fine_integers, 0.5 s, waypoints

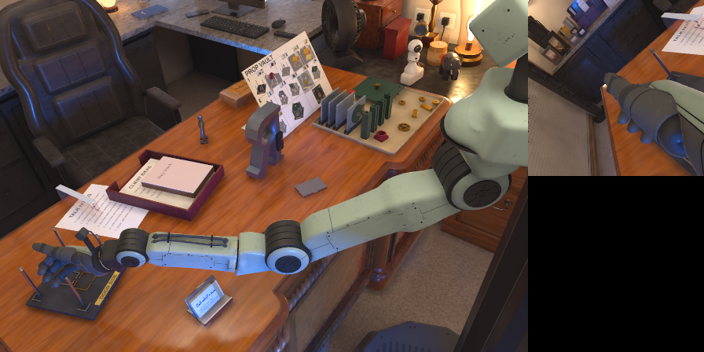R 990 282 180, 61 74 -29, 67 -67 -32, 0, tips 79 115 95, 30 97 126, 7 101 133, -17 94 127. Base. Camera 267 708 983, 24 -72 -65, -97 -25 -8
98953,28190,17979,-20119,-5579,-12649,0,7906,11473,9513,2986,9733,12607,651,10130,13281,-1688,9415,12704,0,0,0

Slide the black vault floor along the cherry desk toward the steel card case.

98308,28013,13009,-20077,-5615,-12636,0,7904,11472,9513,2983,9720,12603,675,10175,13263,-1686,9402,12699,3,0,-1
